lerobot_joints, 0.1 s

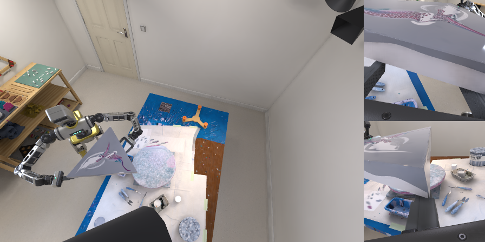R joints 60 60 -45 105 -53 42 -49, 503 -133 1119, 38 91 -15, 92 -37 8, 0. L joints 49 70 -28 90 -37 72 -65, 469 280 1118, 27 -93 -23, -96 -26 -7, 110. Torso joints 366. Base. Camera 1199 316 2489, -43 35 -83, 55 83 7
{"right_j1.pos": 60.0, "right_j2.pos": 59.8, "right_j3.pos": -45.2, "right_j4.pos": 105.2, "right_j5.pos": -52.7, "right_j6.pos": 41.5, "right_j7.pos": -48.9, "right_grip.pos": 0, "left_j1.pos": 49.3, "left_j2.pos": 70.3, "left_j3.pos": -27.9, "left_j4.pos": 89.7, "left_j5.pos": -37.3, "left_j6.pos": 72.4, "left_j7.pos": -64.8, "left_grip.pos": 100, "t1.pos": 366.4, "forward.pos": 0.0, "left.pos": 0.0, "turn_left.pos": 0.0}

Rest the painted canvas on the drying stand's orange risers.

{"right_j1.pos": 60.0, "right_j2.pos": 60.0, "right_j3.pos": -45.1, "right_j4.pos": 105.4, "right_j5.pos": -52.6, "right_j6.pos": 41.5, "right_j7.pos": -48.8, "right_grip.pos": 0, "left_j1.pos": 49.2, "left_j2.pos": 70.5, "left_j3.pos": -27.7, "left_j4.pos": 89.9, "left_j5.pos": -37.0, "left_j6.pos": 72.2, "left_j7.pos": -65.0, "left_grip.pos": 100, "t1.pos": 366.6, "forward.pos": -3.5, "left.pos": 0.0, "turn_left.pos": -1.5}
